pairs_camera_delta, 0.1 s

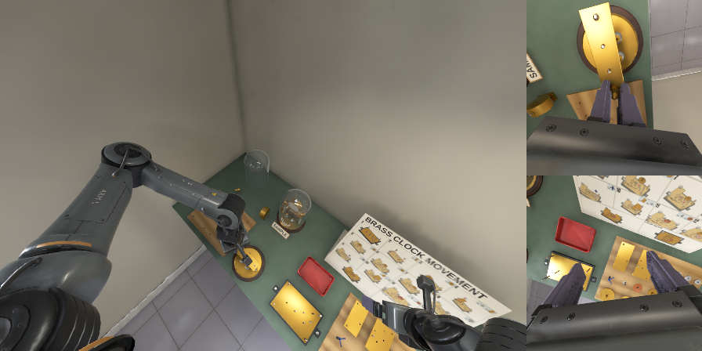R 341 367 499, 6 36 93, 97 18 -13, 94. L -100 287 712, 0 58 81, -91 33 -24, 15. Base. Camera 880, 0 -59 -81

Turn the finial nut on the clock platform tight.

R: position x=+0 y=+0 z=+0 | L: position x=+0 y=+0 z=+1 rotation rx=+0.0 ry=+12.1 rz=+16.8 grip=+10 | base forward=+0 left=+0 turn_left=+0.0
